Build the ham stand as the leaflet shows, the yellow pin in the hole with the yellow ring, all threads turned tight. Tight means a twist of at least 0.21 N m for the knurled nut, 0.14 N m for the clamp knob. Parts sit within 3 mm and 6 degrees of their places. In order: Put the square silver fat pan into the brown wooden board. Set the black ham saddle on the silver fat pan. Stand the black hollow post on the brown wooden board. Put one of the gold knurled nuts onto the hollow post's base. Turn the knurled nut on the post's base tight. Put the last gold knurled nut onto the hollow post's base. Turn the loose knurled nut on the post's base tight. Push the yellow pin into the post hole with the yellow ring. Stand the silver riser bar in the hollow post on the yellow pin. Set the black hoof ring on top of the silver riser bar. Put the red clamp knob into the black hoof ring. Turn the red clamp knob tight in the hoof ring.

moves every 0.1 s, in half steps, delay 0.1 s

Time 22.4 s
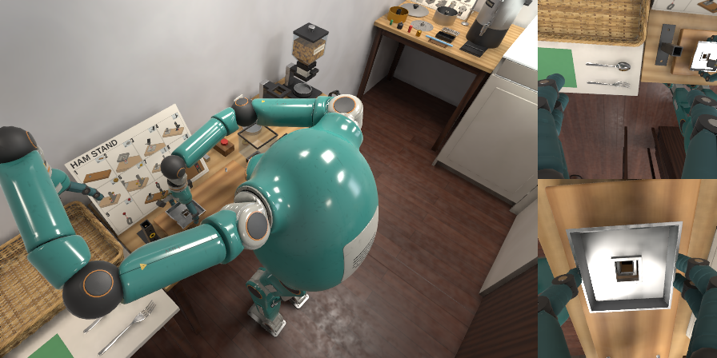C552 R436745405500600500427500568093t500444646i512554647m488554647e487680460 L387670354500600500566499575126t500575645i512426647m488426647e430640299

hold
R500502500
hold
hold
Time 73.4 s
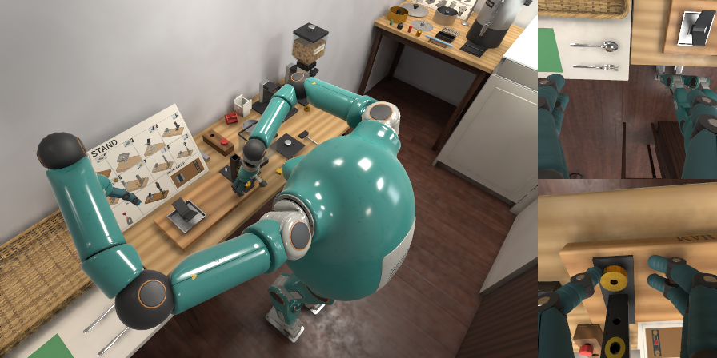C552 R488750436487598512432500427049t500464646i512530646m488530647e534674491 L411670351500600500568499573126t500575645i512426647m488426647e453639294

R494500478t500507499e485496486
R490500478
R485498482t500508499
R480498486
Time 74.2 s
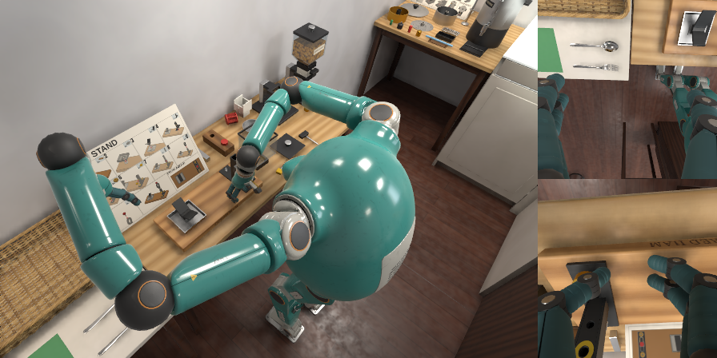C552 R483750429487598512432500427040t500473645i512530646m488530647e528674484 L411670350500600501568499573126t500575645i512426647m488426647e453639294

R481500517t500496501
R485500521t500495501
R494502526t500495501
R503502527t500494501
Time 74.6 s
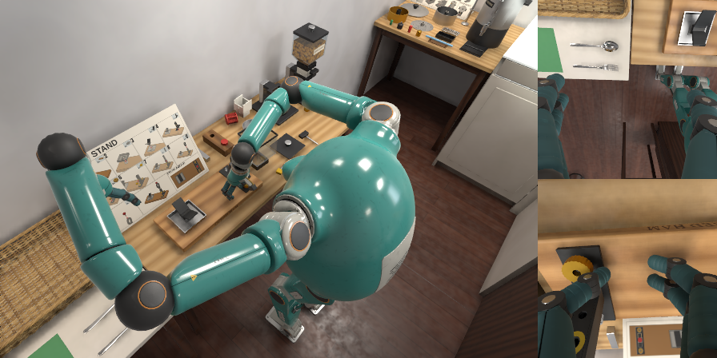C552 R479749432487598512432500427040t500473645i512530646m488530647e528674484 L411670350500600501568499573126t500575645i512426647m488426647e453639294

R511502525t500492501
R517504522t500491501
R524504519t500489501
R530504513t500488502
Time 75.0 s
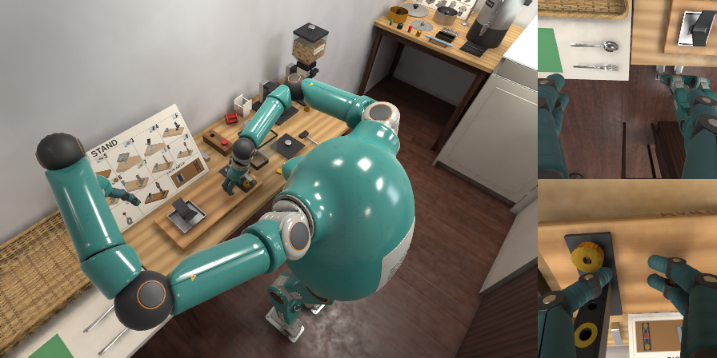C552 R480749438486598512432500427040t500473644i512530646m488530647e532673489 L411670351500600501568499573126t500575645i512426647m488426647e452639294

R532504505t500488502
R531504495
R524502491t500498500
R520500493t500501500
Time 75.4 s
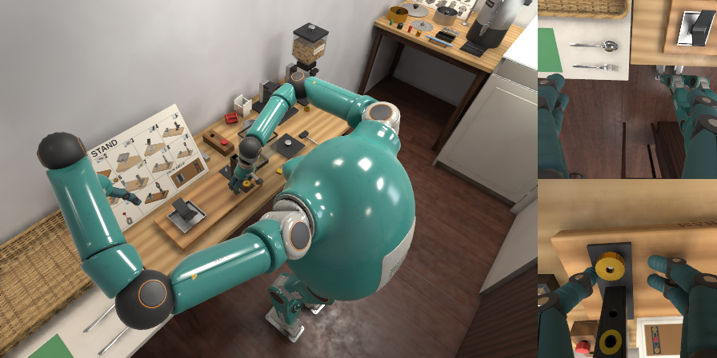C552 R485750438487598512432500427051t500462646i512530646m488530647e534674491 L411670351500600500568499573126t500575645i512426647m488426647e452639294

R520500505t500505499
R520500517t500506499
R513500514t500506499
hold
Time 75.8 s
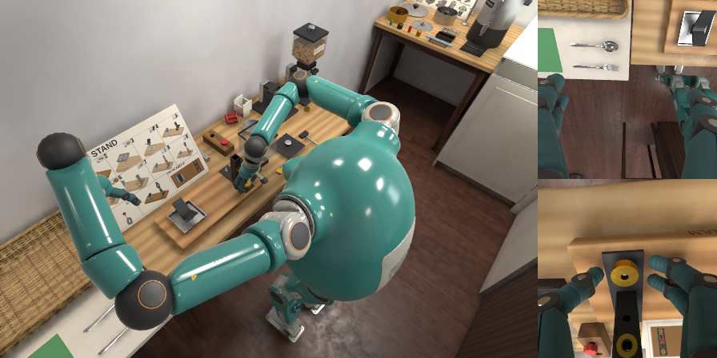C552 R489750440487598512432500427047t500466646i512530646m488530647e537674493 L411670351500600501568499573126t500575645i512426647m488426647e452639294

Rt500502500
hold
R499500497
R490500489
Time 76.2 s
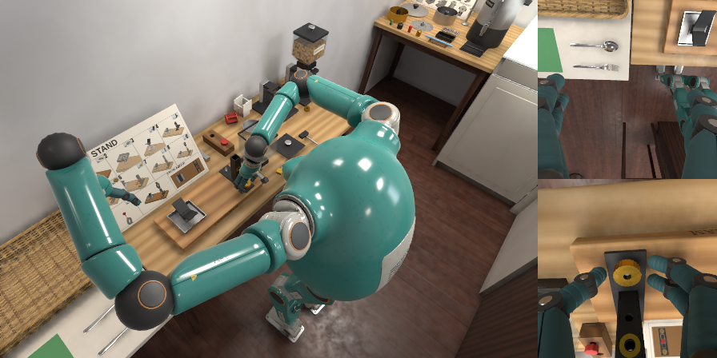C552 R489750440487598512432500427044t500469645i512530646m488530647e537674493 L411670350500600501568499573126t500575645i512426647m488426647e452639294

R483500481
R492500479498502499500
R503500479
R507500476e488496488
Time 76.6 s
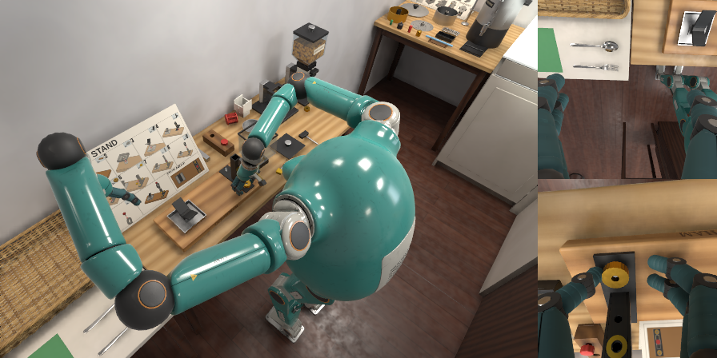C552 R488750437488599512431500428048t500465646i512530646m488530647e535674491 L411670351500600500568499573126t500575645i512426647m488426647e453639294

R502500476t500505499e485496486
R495500476t500506499
R490500478t500507499
R485498482t500508499
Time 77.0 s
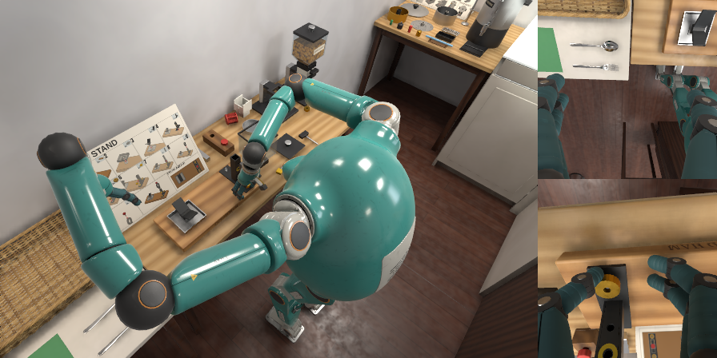C552 R488750432488599511431500428047t500465646i512530646m488530647e532674489 L411670351500600500568500573126t500575645i512426647m488426647e452639294

R480500486
R476500490t500506499
R474500497
R475500504t500501500
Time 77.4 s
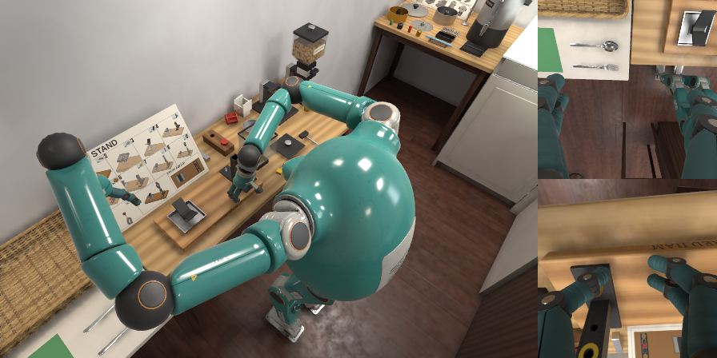C552 R484750429488599512431500428040t500473645i512530646m488530647e529675485 L411670350500600501568499573126t500575645i512426647m488426647e452639294

R478500510t500497500
R484500516t500496501
R488500521t500495501
R495500525t500495501
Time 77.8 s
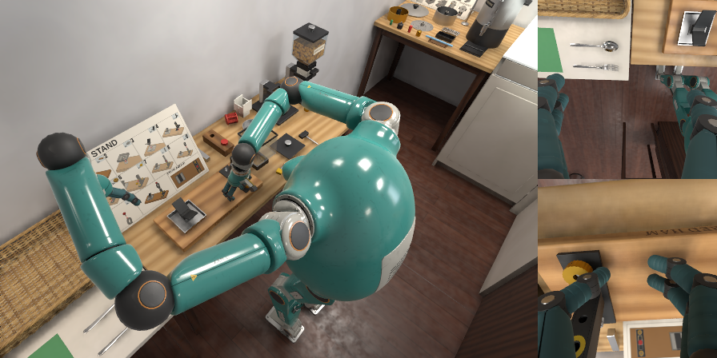C552 R479750431487599511431499428040t500473645i512530646m488530647e528675484 L411670350500600501568499573126t500575645i512426647m488426647e452639294

R501502526t500494501
R510504527t500493501
R516504523t500491501
R524504519501500498500t500489502
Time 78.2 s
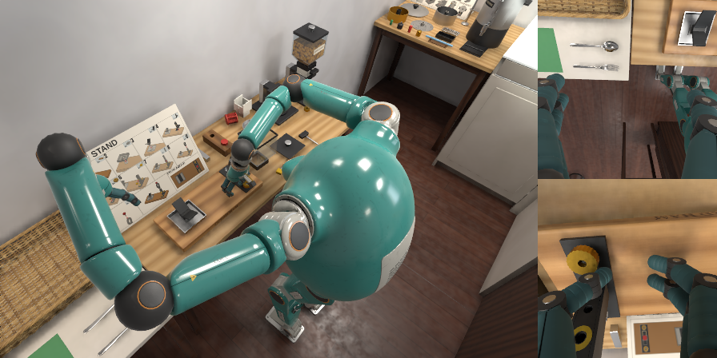C552 R479749436487598511431499428038t500475644i512530646m488530647e530674487 L411670350500600501568499573126t500575645i512426647m488426647e452639294

R530504513t500488502
R534506506t500487502
R533506496t500490501
R527502490t500497500
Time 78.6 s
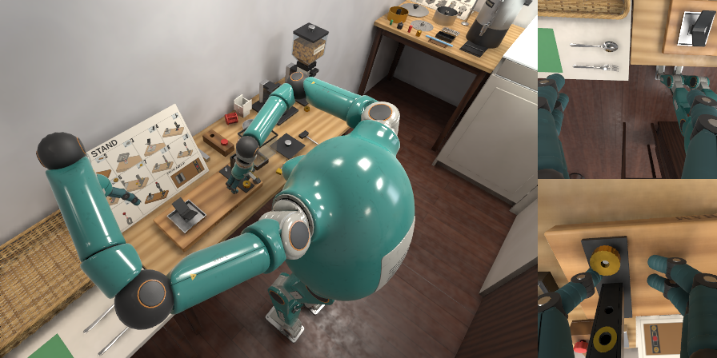C552 R484750439487598512431500427050t500463646i512530646m488530647e533674490 L411670351500600500568499573126t500575645i512426647m488426647e452639294

R520500489t500501500
R515500486t500506499
R512500484t500507499
R507500481t500507499
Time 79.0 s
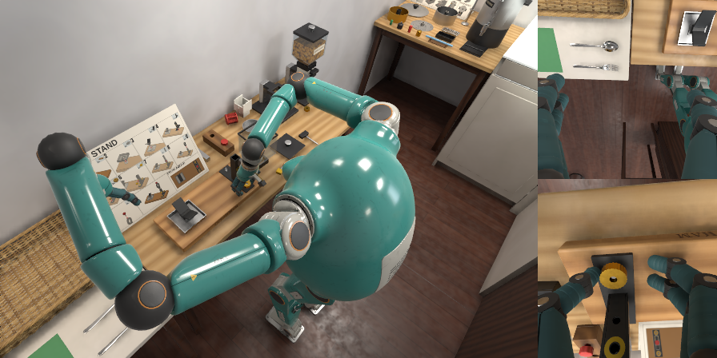C552 R488750436487599512431500428050t500463646i512530646m488530647e534674491 L411670351500600500568499573126t500575645i512426647m488426647e452639294

R501500478t500507499
R496500479t500507499
R489500480t500507499
R483500481t500508499
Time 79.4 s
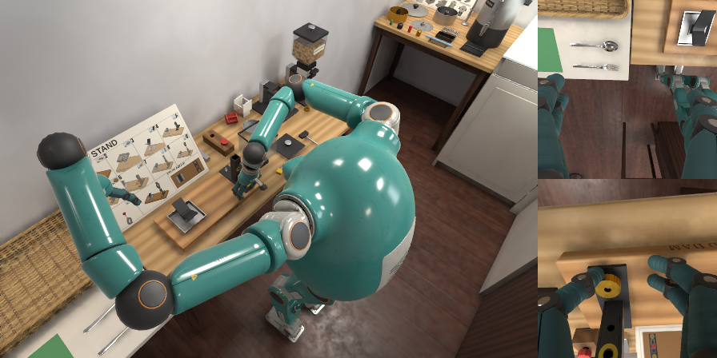C552 R488750432488599512431500428047t500466646i512530646m488530647e531675488 L411670351500600500568499573126t500575645i512426647m488426647e452639294

R480498483
R476498490
R474500497t500502500
R476502502t500500501
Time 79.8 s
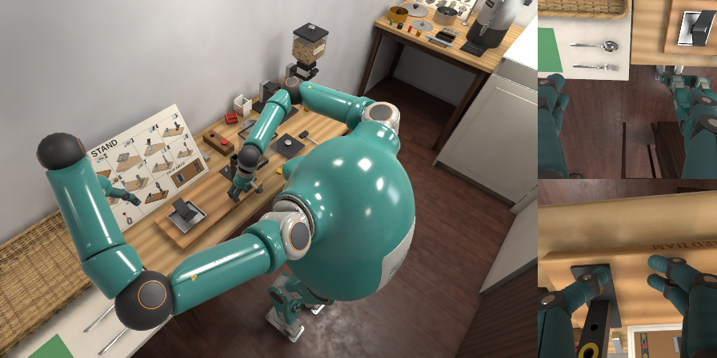C552 R484750429488599512431500428040t500473645i512530646m488530647e529675485 L411670350500600500568499573126t500575645i512426647m488426647e452639294

R478500510t500497501
R481500517t500496500
R487500522t500496500
R495502525t500495500e507490511
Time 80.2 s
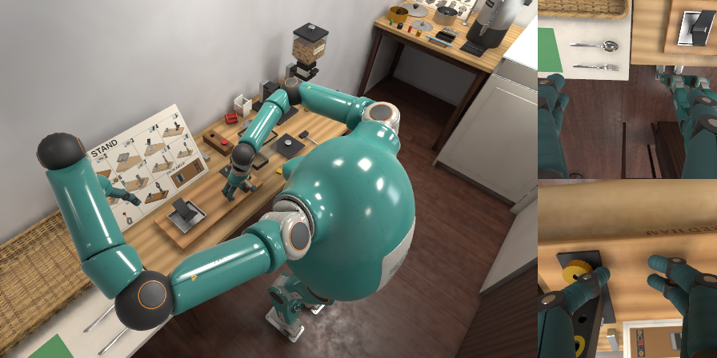C552 R479750431487599512431500428040t500473645i512530646m488530647e528675484 L411670350500600501568499573126t500575645i512426647m488426647e452639294

R503502527t500494501
R510502527t500493501
R516504523t500491502
R524504519t500489502
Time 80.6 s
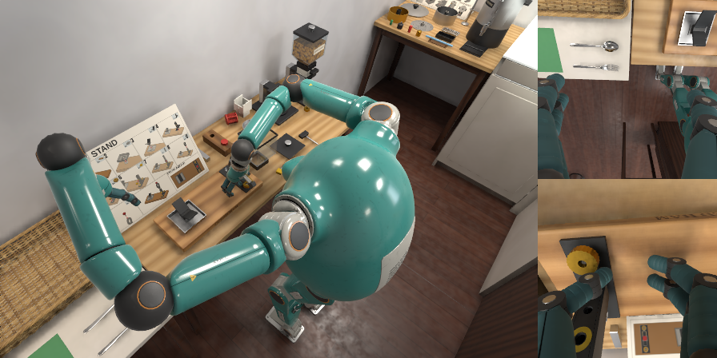C552 R479750436487598512431499427037t500475644i512530646m488530647e530674487 L411670350500600501568499573126t500575645i512426647m488426647e452639294

R530504513t500487502
R532504505t500487502
R534504494t500489501
R527502490t500496500
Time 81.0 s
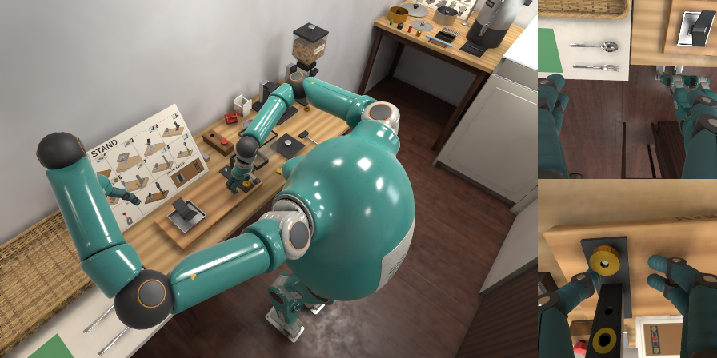C552 R483750439487598512431500427050t500463646i512530646m488530647e533673490 L411670351500600500568499573126t500575645i512426647m488426647e452639294

R520500489t500501500
R516500488t500506500
R511500485t500508499
R507502481
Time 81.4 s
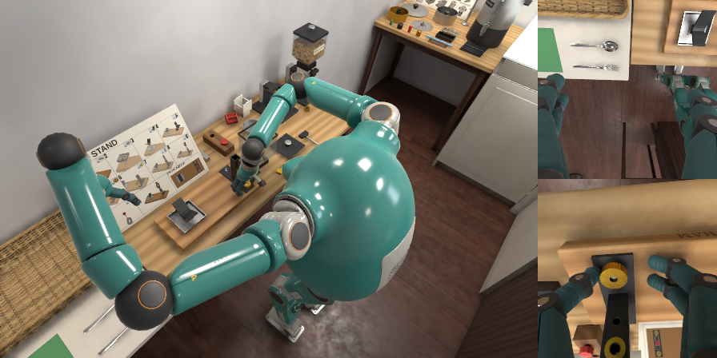C552 R488750436487599512431500428050t500463646i512530646m488530647e534674491 L411670351500600500568499573126t500575645i512426647m488426647e452639294

R501500478t500507499
R497500477t500507499
R490500478t500507499
R483500481t500508499
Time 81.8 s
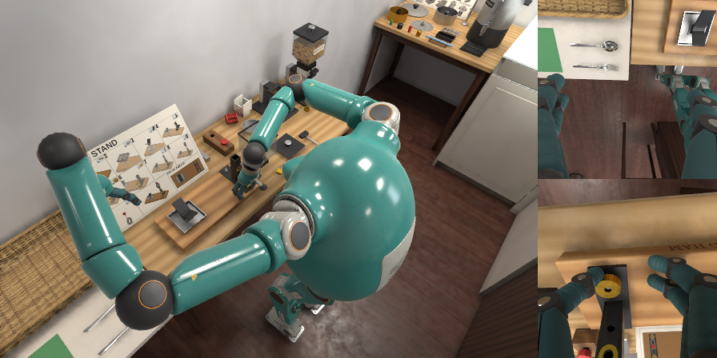C552 R488750432488599512431500428047t500466646i512530646m488530647e531675488 L411670351500600500568499573126t500575645i512426647m488426647e452639294

R480498483
R476498490t500506499
R474500497
R475500504t500498500
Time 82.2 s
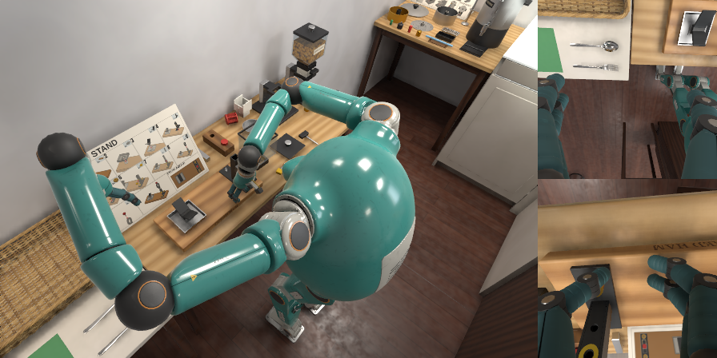C552 R484750429488599512431500428040t500473645i512530646m488530647e529675485 L411670350500600501568499573126t500575645i512426647m488426647e452639294

R478500510t500496501
R482500515
R487500522t500496501
R494502526t500495501
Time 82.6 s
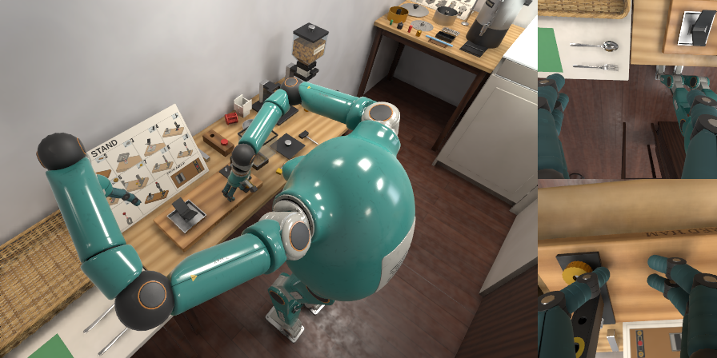C552 R479750431487599512431500428041t500472645i512530646m488530647e528675484 L411670350500600501568499573126t500575645i512426647m488426647e452639294

R502502529
R510502527t500493501
R516504523t500491501
R524504519t500489501
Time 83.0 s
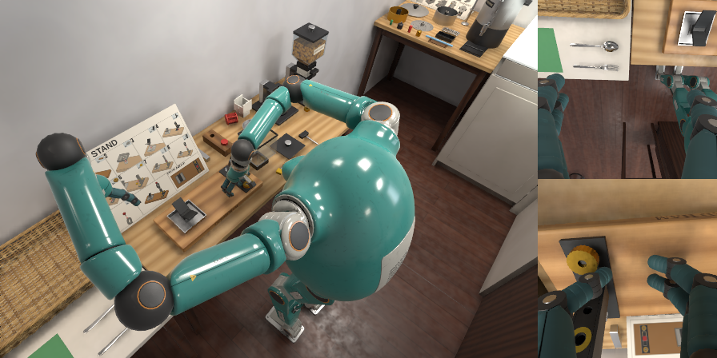C552 R479750436487598512431499427038t500475644i512530646m488530647e530675487 L411670350500600501568499573126t500575645i512426647m488426647e452639294

R530506513t500488502
R534506506t500487502
R534506497
R527502490
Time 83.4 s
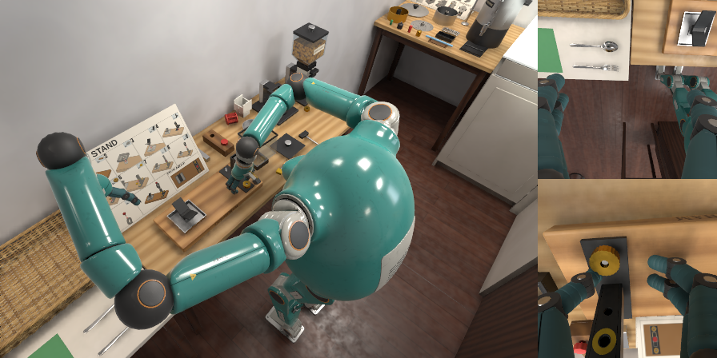C552 R484750439487599512431500427050t500463646i512530646m488530647e534674490 L411670351500600500568499573126t500575645i512426647m488426647e452639294

R521500492t500501500
R520500505t500502500e510492511
R520500517t500505499
R514498513t500506499
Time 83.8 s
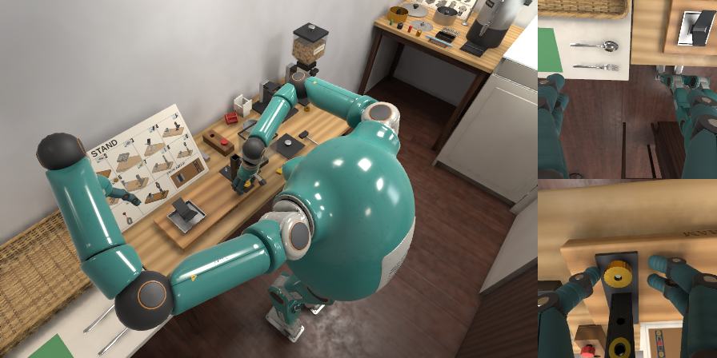C552 R488750439487598512431500427050t500463646i512530646m488530647e535674492 L411670350500600501568499573126t500575645i512426647m488426647e452639294

hold
R500500500t500503500
Rt500502500
hold
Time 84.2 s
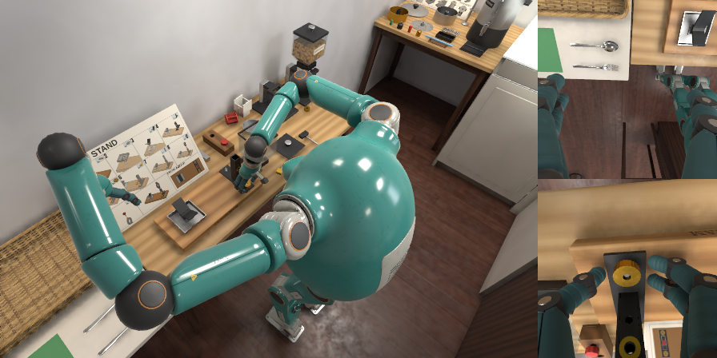C552 R489750440488599512431500428045t500468645i512530646m488530647e537674493 L411670350500600501568499573126t500575645i512426647m488426647e452639294

hold
R492500490
R483500481500498500500
R492500479
R502500480
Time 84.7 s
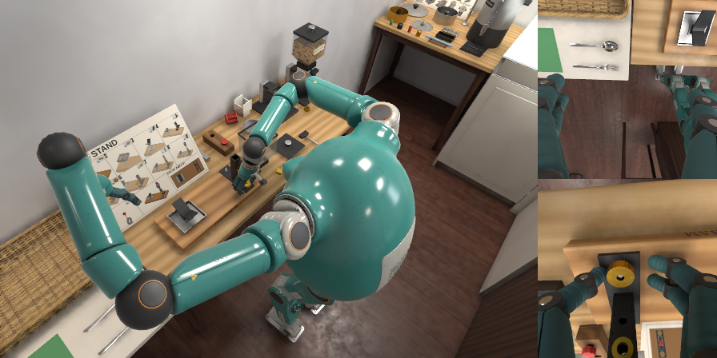C552 R488750438488599512431500427045t500468646i512530646m488530647e535674492 L411670351500600500568499573126t500575645i512426647m488426647e452639294

R506500478
R501500478t500505499
R495500476t500506499
R490500478t500507499
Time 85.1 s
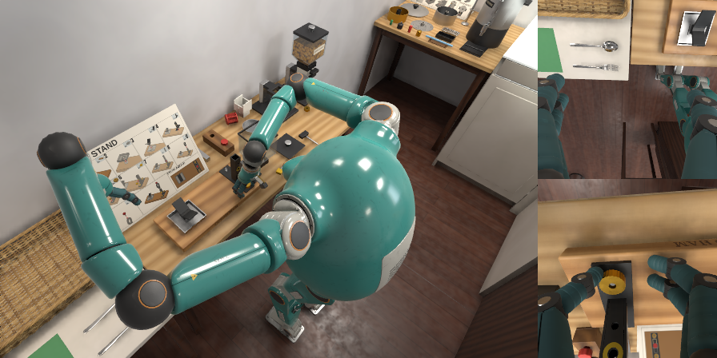C552 R489750434488599512432500427048t500465646i512530646m488530647e533675490 L411670351500600500568500573126t500575645i512426647m488426647e452639294

R485500482
R479500485t500508499
R474500489t500507499
R471500497
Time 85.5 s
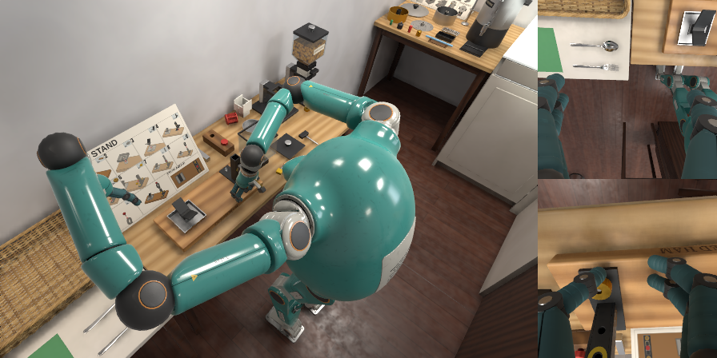C552 R486750430488599512431500427044t500469645i512530646m488530647e530676486 L411670350500600500568500573126t500575645i512426647m488426647e452639294

R474500505
R478500510t500499500
R482500515t500497500
R486500520t500496501
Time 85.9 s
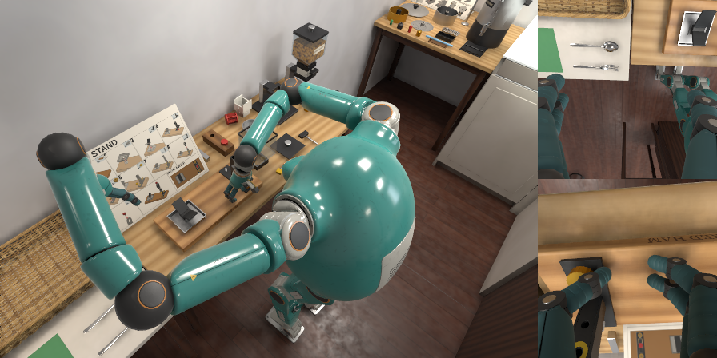C552 R481750430488599512432500427039t500474645i512530646m488530647e528676484 L411670351500600500568499573126t500575645i512426647m488426647e452639294

R495500525t500495501
R502502529t500494501
R508504526t500493501
R516504523t500491502
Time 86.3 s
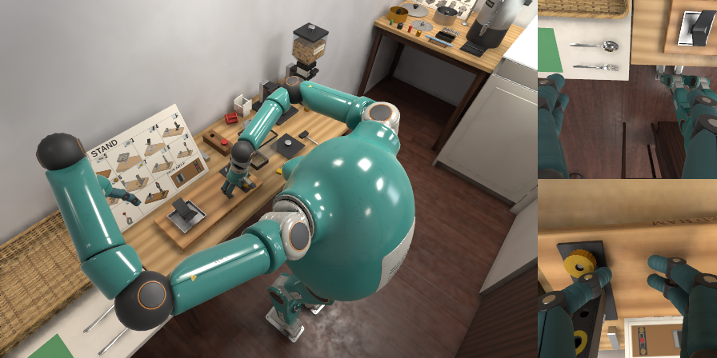C552 R479750434487598512432500427038t500475644i512530646m488530647e530675486 L411670350500600501568499573126t500575645i512426647m488426647e452639294

R524504519t500489502
R528504512t500488502
R530504504
R528502496t500494501
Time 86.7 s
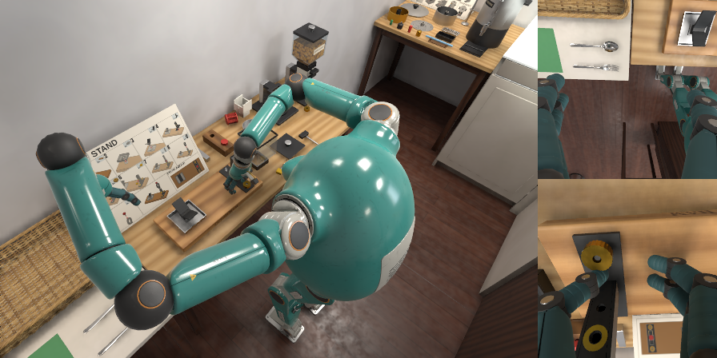C552 R481750439487598512432500427045t500468646i512530646m488530647e533675490 L411670351500600500568499573126t500575645i512426647m488426647e452639294

R523502493
R519500491t500501500e500494500
R517500487t500504499
R512500484t500506499
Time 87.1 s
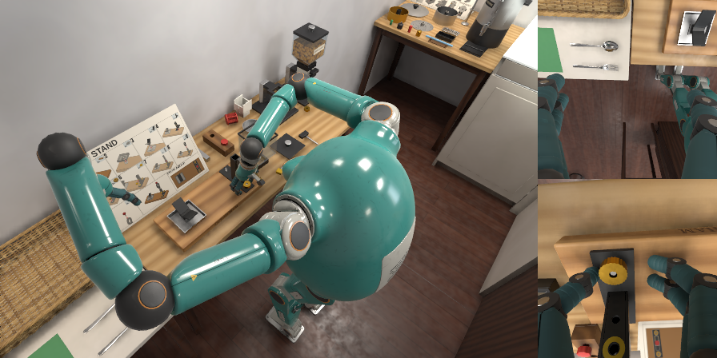C552 R487751438487599512432500427051t500462647i512530646m488530647e535674491 L411670351500600500568499573126t500575645i512426647m488426647e452639294

R508502479t500506499
R503500479t500506499
R496500479t500507499
R490500478t500507499
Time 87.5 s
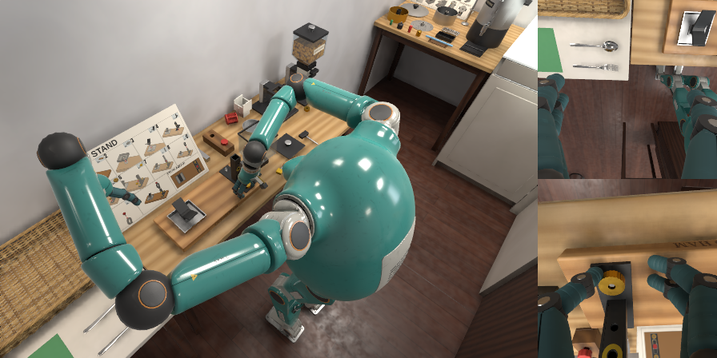C552 R489751434488599512432500427048t500465646i512530646m488530647e533675490 L411670351500600500568499573126t500575645i512426647m488426647e452639294

R483498481t500508499
R481498484
R486490487t500507499
R496482495
